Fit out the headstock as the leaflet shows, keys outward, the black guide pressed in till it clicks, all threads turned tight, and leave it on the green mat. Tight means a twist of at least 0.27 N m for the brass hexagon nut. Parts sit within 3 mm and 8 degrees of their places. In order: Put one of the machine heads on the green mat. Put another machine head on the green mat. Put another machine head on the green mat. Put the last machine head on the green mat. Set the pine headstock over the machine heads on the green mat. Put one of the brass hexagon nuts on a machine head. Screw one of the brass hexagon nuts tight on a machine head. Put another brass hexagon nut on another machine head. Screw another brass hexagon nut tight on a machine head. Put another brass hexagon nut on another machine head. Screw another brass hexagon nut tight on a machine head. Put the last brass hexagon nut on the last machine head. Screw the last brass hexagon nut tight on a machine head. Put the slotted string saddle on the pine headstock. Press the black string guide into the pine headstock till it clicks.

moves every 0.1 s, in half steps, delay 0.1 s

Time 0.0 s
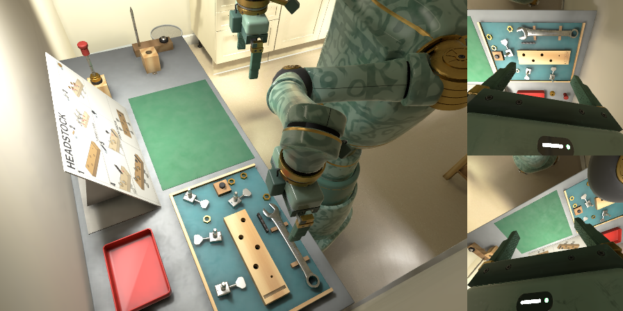C552 R513613410500600501522501402110e518557482 L530632321501600501522501402110e537609385

hold
B501498502
B505493507
R501500502 B510487514
R497500503 L497500503 B515482520
B519477525
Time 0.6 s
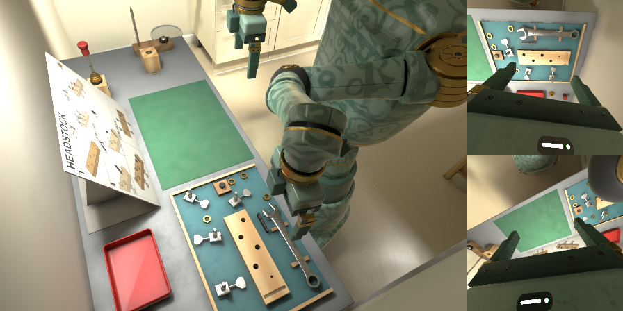C552 R511613410500600501524501403110e514557483 L530632321500600501524501403110e536609385

B522472530
B524470533
B525469534
L500498500 B525470533
B523472530
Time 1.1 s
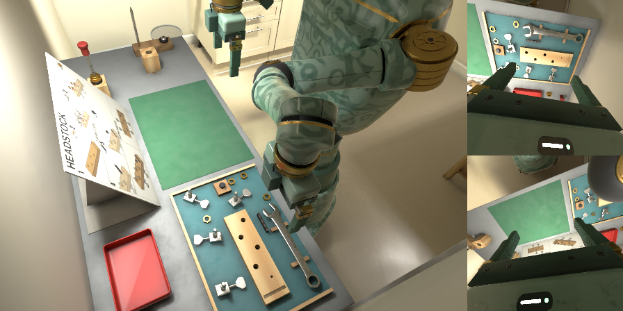C552 R498613411500600501535501407110e495557483 L528632325501600501536501407110e527609388

B520475527
B515481521
B511486514
B506492508
hold
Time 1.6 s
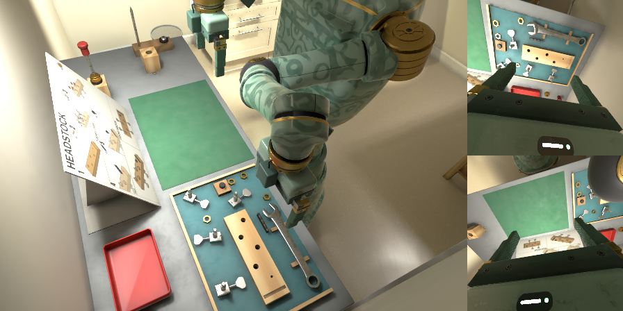C552 R490613410500600501543501410110e480557481 L526632327500600501543501410110e520609390

hold
hold
hold
hold
hold
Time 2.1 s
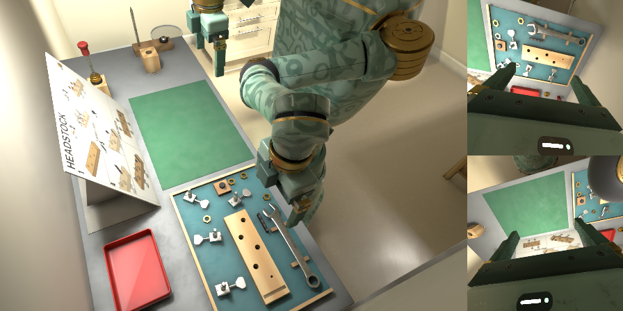C552 R490613410500600501543501410110e479557481 L526632327500600501543501410110e519609390

hold
L484506496496502501500
L467512492490506503500
L458516489478516502500
L455514485466526505500e524578514
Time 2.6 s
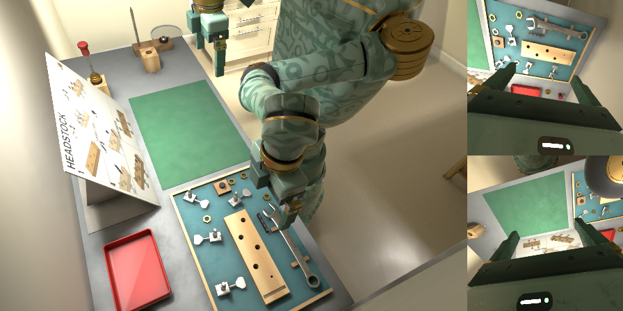C552 R490613410500600501543501410110e479557481 L522633325499600496540496408110e520612390

L459512486456534506500e536592517
L463508487450538507500
L468506490448540508500
L471504493449542510500e590616474
L476500496453540509500e603604452
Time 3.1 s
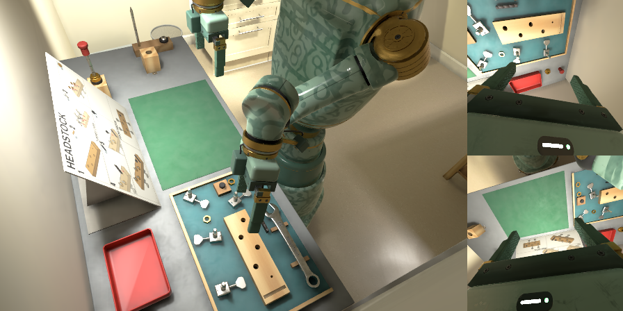C552 R490613410500600501543501410110e479557481 L512636322487589457512458410110e532638391

L479498499455536508500
L484500502460532506500
L486500504466530505500
L488496503466528505500
L487492506461530508500
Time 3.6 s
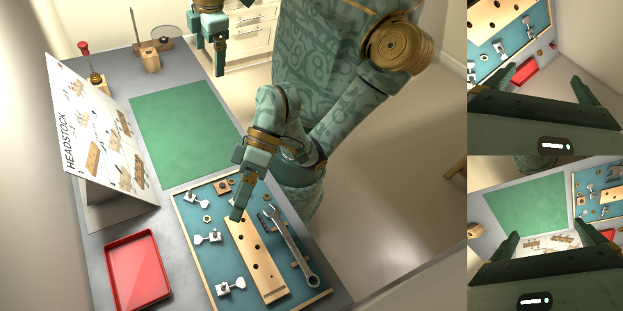C552 R490613410500600501543501410110e479557481 L507636322467568435490428431110e559658377

L488490507456534508500
L489490507455534508500
L491488506453534509500
L492486508448536508500
L494486510448536508500
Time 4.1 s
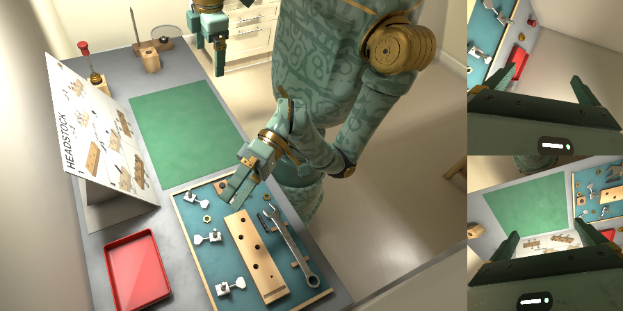C552 R490613410500600501543501410110e479557481 L504634323443537427480407469110e580666377

L495488512448536508500
L495488512448534508500e605488476
L497488511446534508500e605474457
L499488513446534506500e599458438
L500488515446536506500e586450435
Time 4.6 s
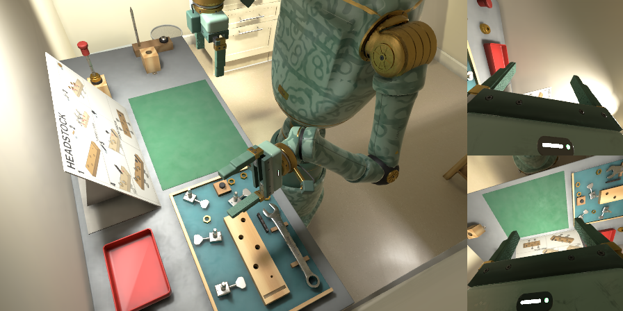C552 R490613410500600501543501410110e479557481 L502631326420500440484404521110e607665371

L499490519444536507500e565458456
L499492521443536505500e542472478
L499492521443536505500e520492499
L501492520443536505500e503506510
L504498522445536502500e489512511
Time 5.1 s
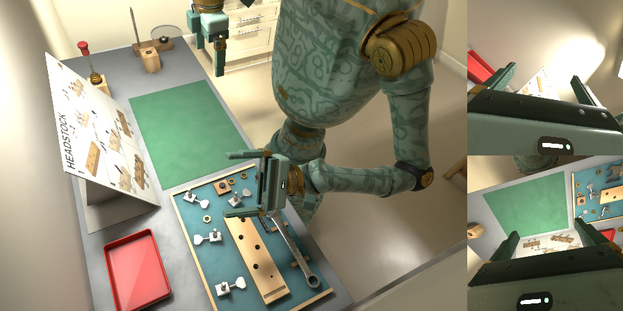C552 R490613410500600501543501410110e479557481 L502629331406474476503426568110e622656362

L506492521443536505500e482506501
L506496523443536505500
L506496521445534504500e470500479
L507498519449532503500e471494470
L507500517453528502500
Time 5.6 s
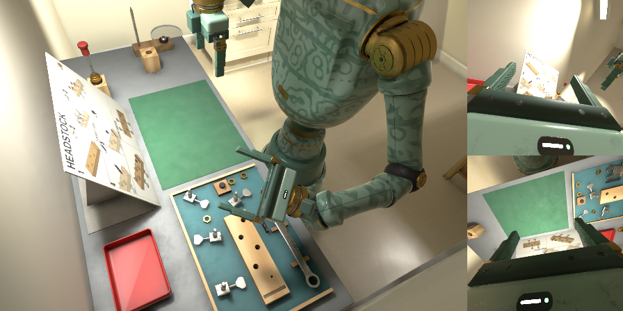C552 R490613410500600501543501410110e479557481 L503629337407471521530467590110e617658361

L506500515461524502500
L505500511472518503500
L503498505484510502500
hold
L501498502
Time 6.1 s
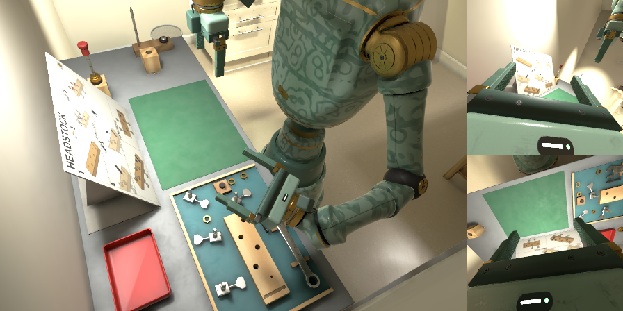C552 R490613410500600501543501410110e479557481 L504629339412477542545491589110e613654354

hold
hold
hold
L501498502
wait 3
L502500506488506501500
L505502509475514500500
L507502512463522502500
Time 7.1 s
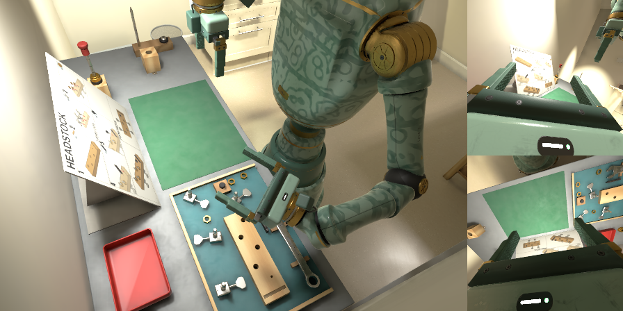C552 R490613410500600501543501410110e479557481 L504629340413478544547494588110e613654353

L510506514455528502500
L512506515447532502500
L515508517440534501500
L515510517436536503500
L514512515436536503500
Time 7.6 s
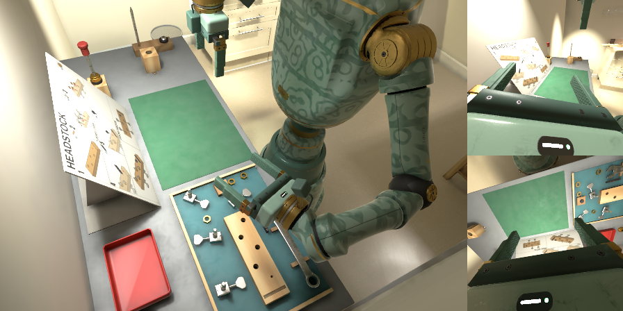C552 R490613410500600501543501410110e479557481 L507630344428502569567530569110e608644341

L516512512438536500500
L517510508438536500500e470456467
L516510506436536503500
L514512507436534503500
L516510504436534503500
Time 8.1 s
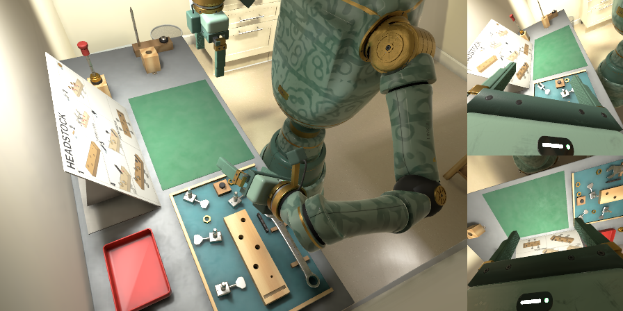C552 R490613410500600501543501410110e479557481 L511634347453544576580557517110e601632331

L515510502436534503500
L514510498436534503500e478472487
L512510499438532502500e477476490
L512508499436532503500e481480491
L514508496435532505500e484484494
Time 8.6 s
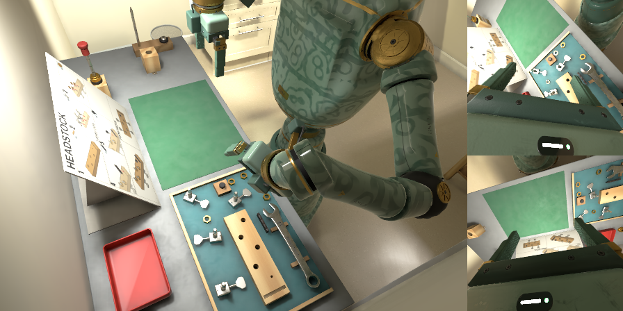C552 R490613410500600501543501410110e479557481 L514637347471582550575552459110e595623326

L514506496435534505500e486488495
L512506497437534504500e487492497
L510508497443530505500
L510510497450528507500
L510514499462522504500
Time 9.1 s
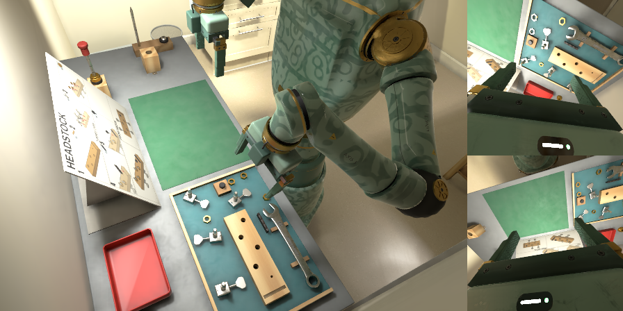C552 R490613410500600501543501410110e479557481 L517639346475597505554518418110e592620325

L510514499472516503500
L506510500484508502500
hold
hold
hold
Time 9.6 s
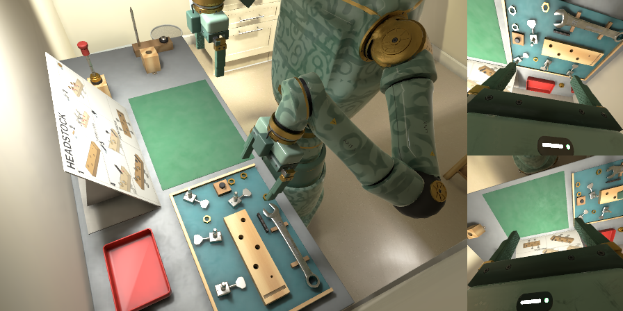C552 R490613410500600501543501410110e479557481 L519642346472595486543500410110e593622326

R500504500 L500504500e508482490
R500520500e499514498 L500520500e518454474
R500536500e498526499 L501536498e521452471
R500546500e493536498 L501546498502500499500e517476479
R500544500e491538498 L502544499e511496487
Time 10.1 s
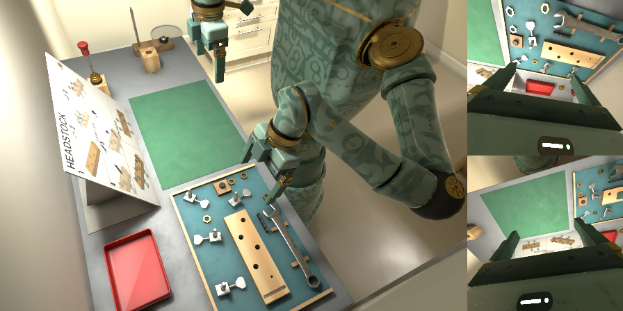C552 R490617410500600501543501410110e479560481 L519646346472595486543499410110e595616322

R501534502e494532500 L502534501e506504490
R503516503 L502516501e504498493
hold
hold
hold
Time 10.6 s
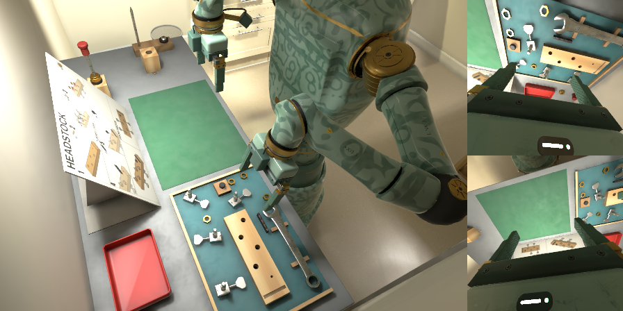C552 R490624410500600501543501410110e477566481 L519653345472595487543500410110e597615320

hold
hold
R502500499
R506504498499498496500
R514510496495498489500
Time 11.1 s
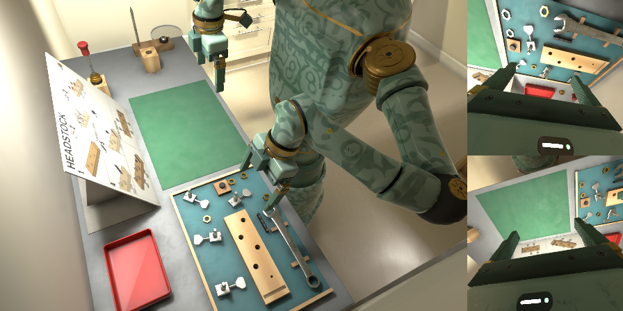C552 R490625410500600501543501410110e477566481 L519653346472595487543500410110e597615320

R519514495491496484500
R529518492488494478500
R537522490486494471500e476540517
R542522489482494463500
R546518488478496458500
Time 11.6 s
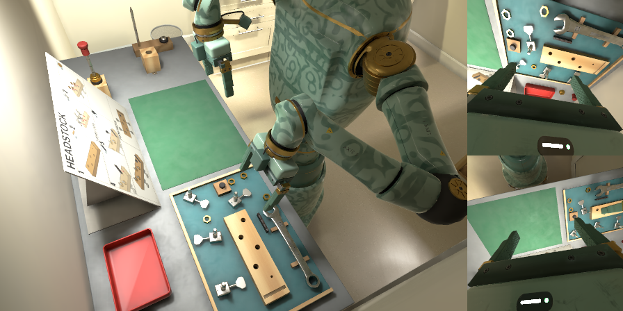C552 R497629408520598492545483413110e473574483 L519653346472595487543500410110e597615320

R552514486473498453500 L501498502
R553508488472502450500e470584535
R551498488469506446500e475588544
R542488489468512442500e480600549
R531478492467518438500e487610553
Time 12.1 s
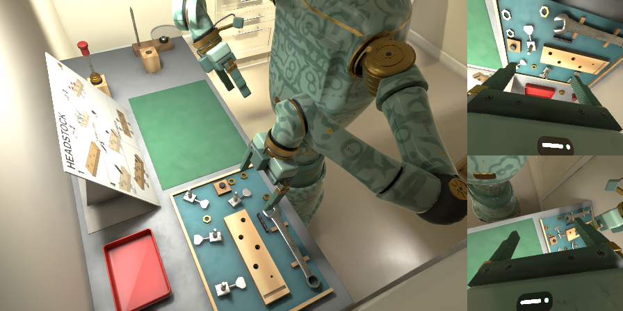C552 R510631404558575469528445421110e465594491 L519653346472595487543500410110e597615320

R517472495466524437500e496614563
R499468498466530435500e507614571
R480466503470536435500
R459470511475542436500
R443478517477548438500
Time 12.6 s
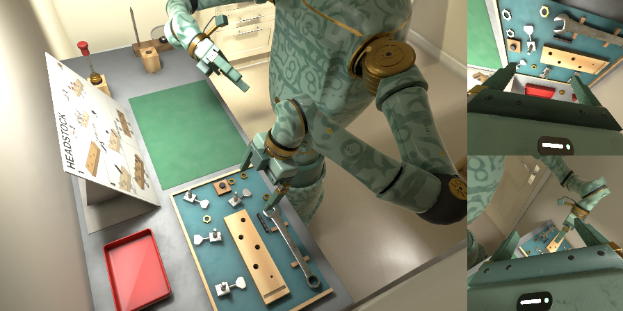C552 R511624403573522436471425441110e465622508 L519653346472595487543500410110e597615320

R427492528481552439500
R417506537489554443500e558574594
R409522545496556445500e563558595
R407536554501556448500e569544593
R409550562505556451500e572534590
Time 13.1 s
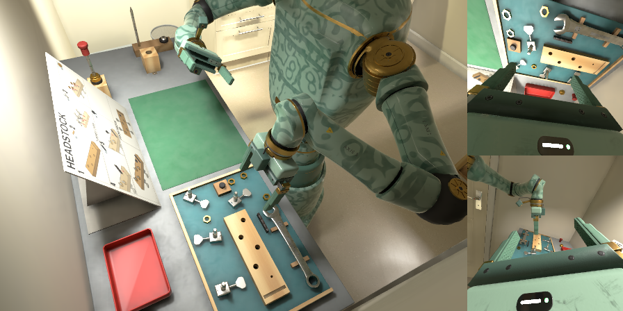C552 R493624411540486410420446473110e478643532 L519653346472595487543500410110e597615320

R419562567511554456500e570520585
R428572573516552460500e567506581
R440576576519548464500
R453578579522544467500
R465578578523540471500e550478561
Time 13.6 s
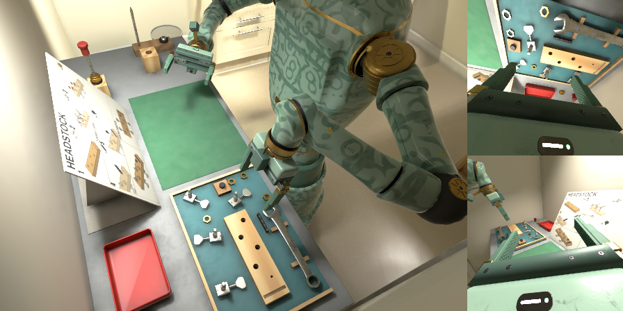C552 R471642431484493401403485516110e496646554 L519653346472595487543500410110e597615320

R475574575526536472500e543474553
R486570570527530476500e537472544
R495562566526526481500
R500556560524522483500
R504550553523518484500e515468527
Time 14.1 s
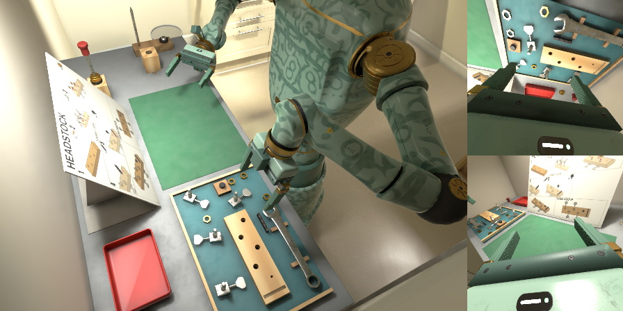C552 R467661450459521411409498542110e506639567 L519653346472595487543500410110e597615320

R506540544519514487500e513476519
R508532537518512489500e510480516
R508524529514508492500
R506518521509506495500
R503510512505504497500
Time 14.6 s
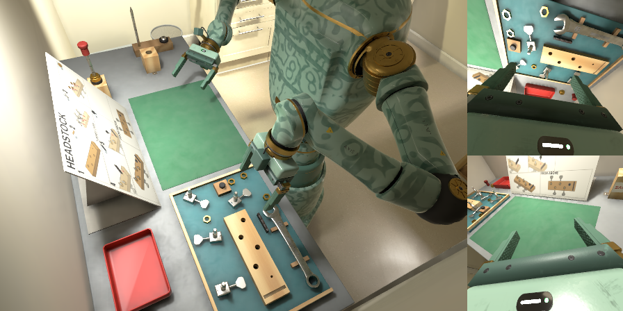C552 R468670460453539421414500551110e509632572 L519653346472595487543500410110e597615320

hold
R502500501
hold
hold
hold
Le499514502
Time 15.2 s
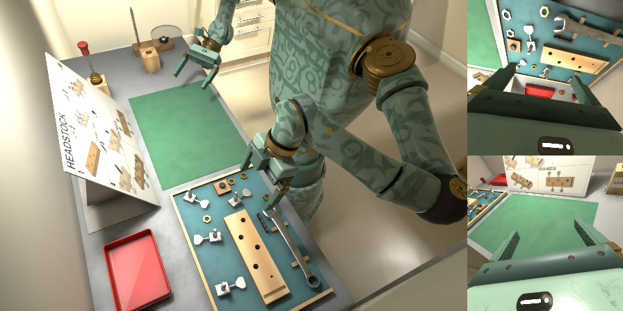C552 R469671461452541422415500552110e510631573 L519653346472595487543500410110e597615320

Le495532505
Le492544508
L500500500498500501500e488548509
Le487552512
Le484554517
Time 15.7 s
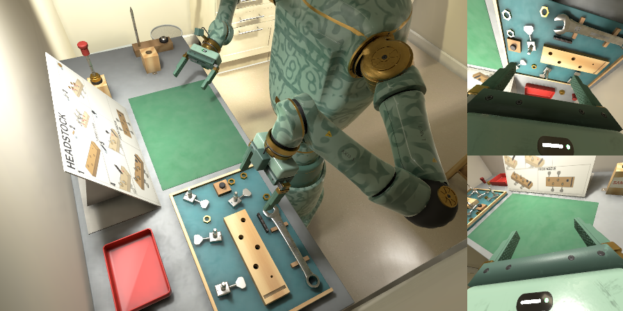C552 R469671461452541422415500552110e510631573 L519653346472595487543500410110e595623321

Le482554519
L500500500500500500500e486542516
Le492520508
hold
hold
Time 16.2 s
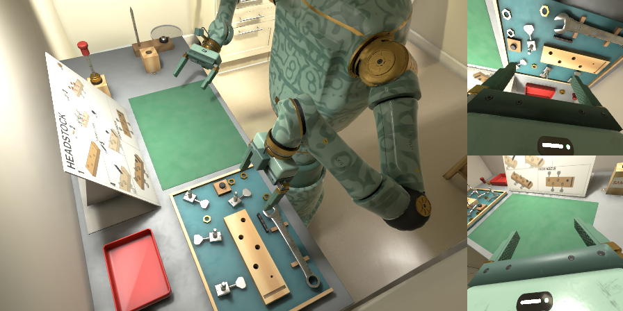C552 R469671461452541422415500552110e510631573 L519653346472595487543500410110e592634325

L491504505497516495460
L479508506491536490460
L463514510488556487460e456508506
L456518512487570483460e450502505
L452520513487578483473e446498506
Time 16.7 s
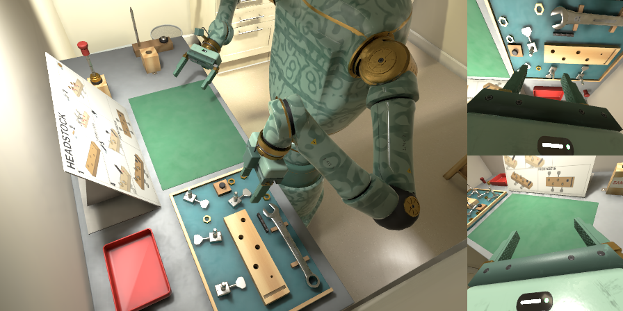C552 R469671461452541422415500552110e510631573 L516654346474596488527495404068e586635326

L452520513487582483500e444496509
L452520513487582483500e443502513
L450518513490582484500e444502515
L448520514492582486500e445502519
L449518512492582486500e447502520
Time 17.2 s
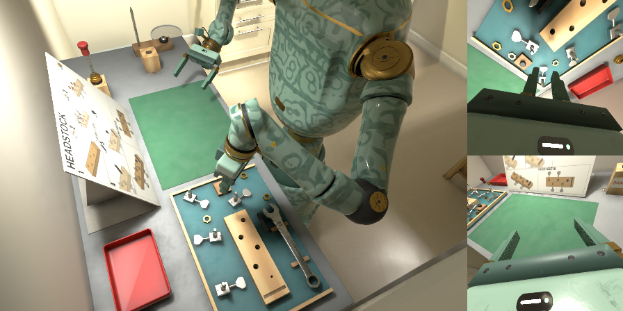C552 R469671461452541422415500552110e510631573 L501661350484598493448485416026e571635329

L450520513494584487500e446502523
L450520513496584486500e447502527
L450520513497584488500e448500529
L452518513499582490500e449504532
L452518513499580490500e451502532
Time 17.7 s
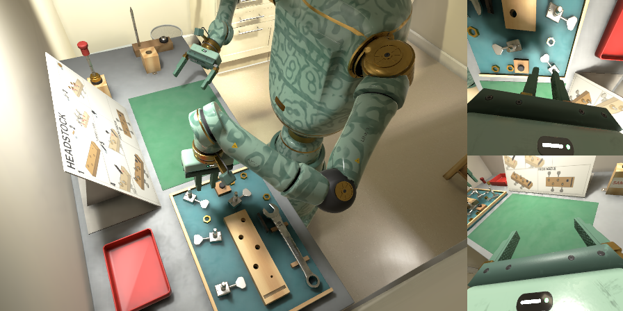C552 R469671461452541422415500552110e510631573 L488666354493600497403493477026e557635335

L453516510500576492500e452504536
L465512509502558493500e463506533
L477510506503540497500e477502521
L488504503500522500500
hold
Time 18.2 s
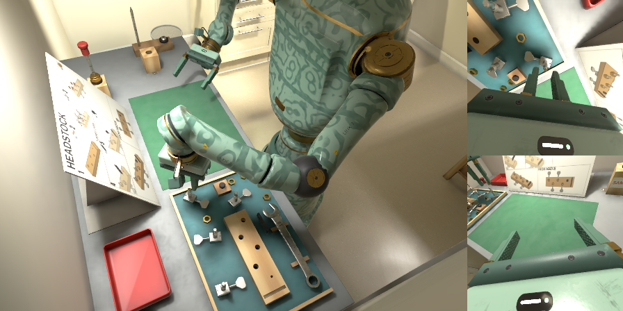C552 R469671461452541422415500552110e510631573 L478670356500600500406500535026e546636343

hold
hold
L504520499500498500500
L508542500500496500500
L506554500
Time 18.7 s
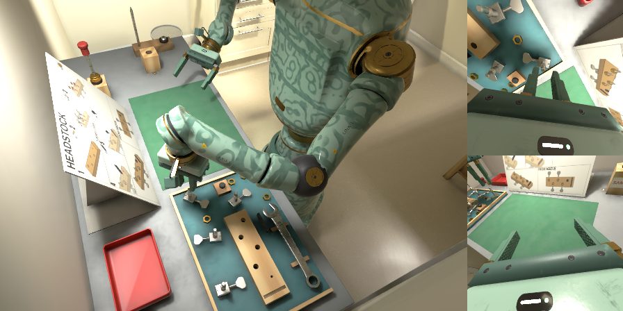C552 R469671461452541422415500552110e510631573 L477672356500600500407500538026e546636344

L502550501
L500534500
L500514500501500502474
L502504499
hold
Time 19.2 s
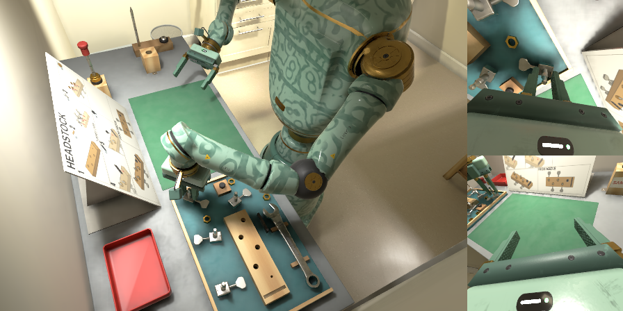C552 R469671461452541422415500552110e510631573 L478682356500600500407500537024e548643346

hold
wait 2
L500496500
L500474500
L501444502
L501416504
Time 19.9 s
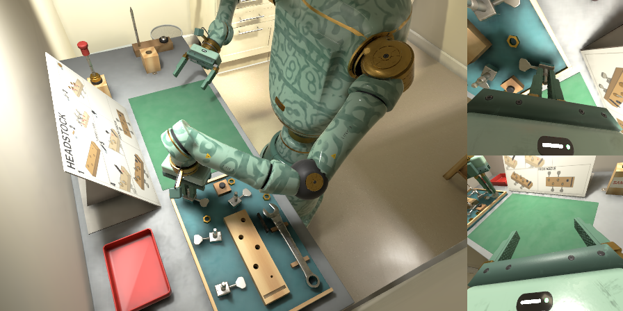C552 R469671461452541422415500552110e510631573 L478681356500600500407500537011e548642345

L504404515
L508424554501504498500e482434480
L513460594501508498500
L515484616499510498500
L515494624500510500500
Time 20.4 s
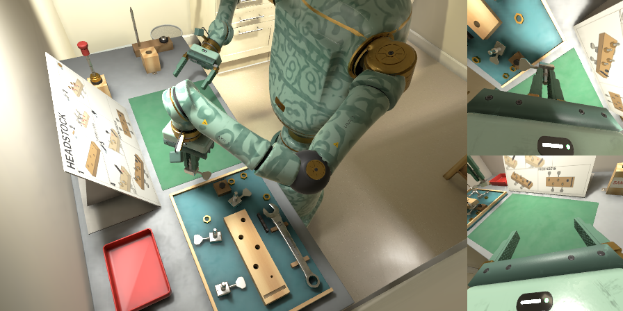C552 R469671461452541422415500552110e509631573 L480662370500600500408500540011e544628341

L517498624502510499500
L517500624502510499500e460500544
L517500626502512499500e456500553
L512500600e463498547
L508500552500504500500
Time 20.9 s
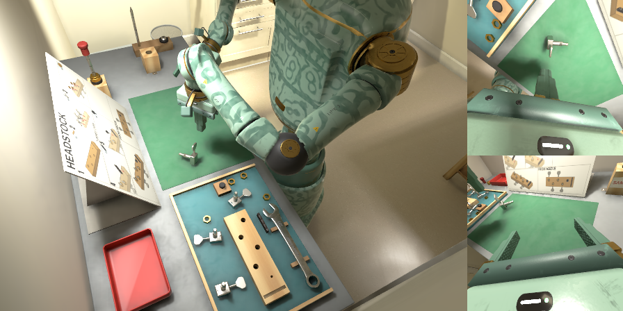C552 R469671461452541422415500552110e510631573 L484662402500600500413500549000e534626351

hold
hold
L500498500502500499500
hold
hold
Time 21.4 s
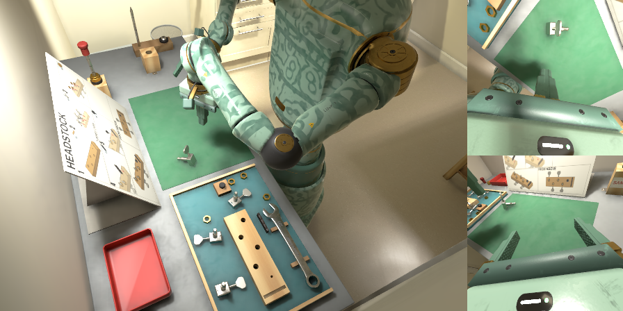C552 R469671461452541422415500552110e510631573 L484662406500600500413500549000e531626354

hold
L492504494499516496525
L484510488497536490500
L477514483498548486500e486496518
L474516482500554484500e482486519
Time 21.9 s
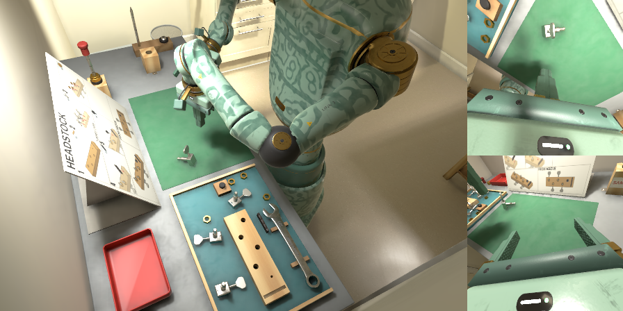C552 R469671461452541422415500552110e510631573 L482663404505600499423504563000e530626356

L473516478502558483500e481486524
L473516478502558483500e481488528
L473516478504556482500e479488530
L472516481506558482500e478486535
L472514481507558481500e477484539
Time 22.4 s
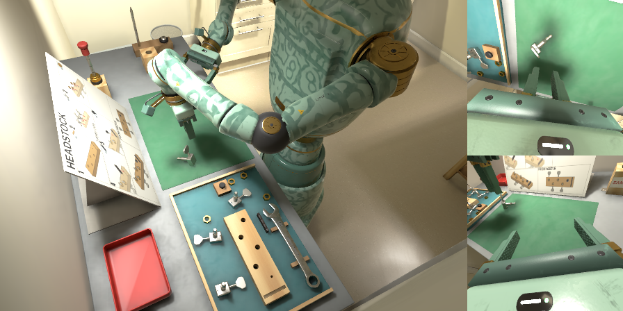C552 R469671461452541422415500552110e510631573 L475668399520598495466512593025e525623362

L474514480509556481500e477488546
L471514479512554482500e477490554
L471514479512554482500e476490564
L477512483510546485500
L482510488507536488500
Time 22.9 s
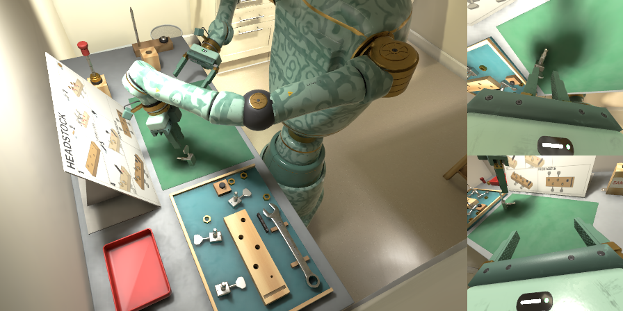C552 R469671461452541422415500552110e510631573 L468672394534594491517504599025e519619376

L490506492504520493500
hold
hold
hold
hold
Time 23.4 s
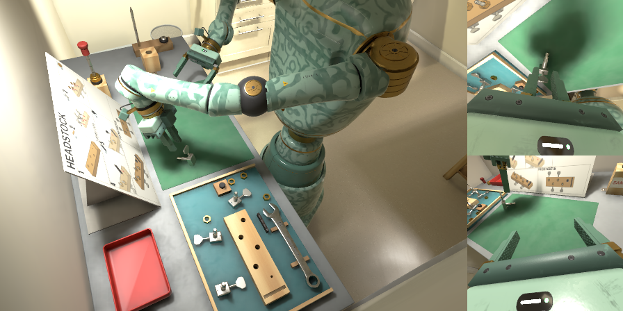C552 R469671461452541422415500552110e510631573 L466673392537592489529500596025e517618386

L508518500
L515538496
L521550492
L521548492501498502500
L520544497
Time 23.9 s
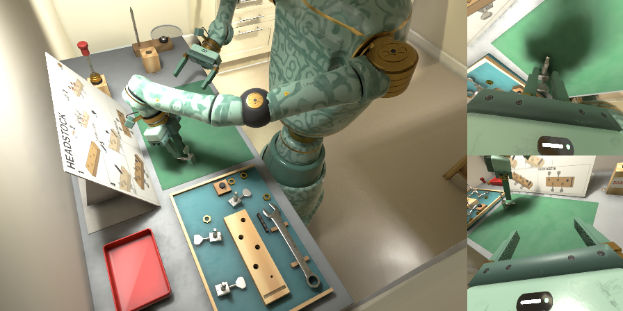C552 R469671461453541422415500552110e510631573 L469681391537592489529500596025e519623382

L515538496500500500500
L512526497
L506512498500500500475
hold
hold
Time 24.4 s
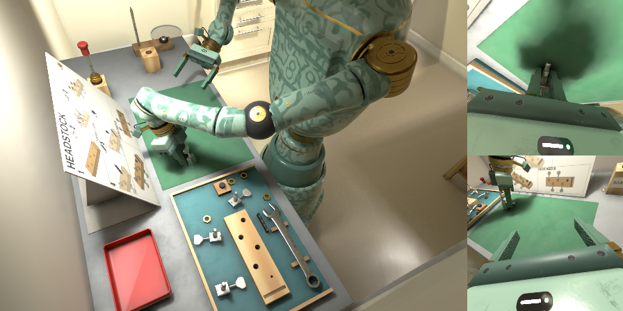C552 R469671461452541422415500552110e510631573 L472688390536593489528500596012e521630378

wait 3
L500494500
L501472502
L501450502499500504500
L500454506499498519500
L499470513498494532500
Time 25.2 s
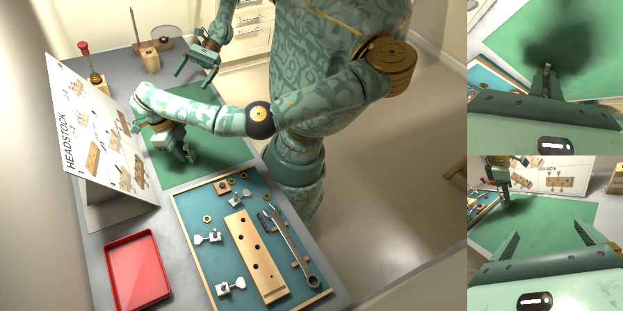C552 R469671461453541422415500552110e510631573 L471683391535593489528501596011e522628375

L500488516498492540500
L498496517499492544500
L496500518500494546500
L496498518500494546500
L496498518500492548500
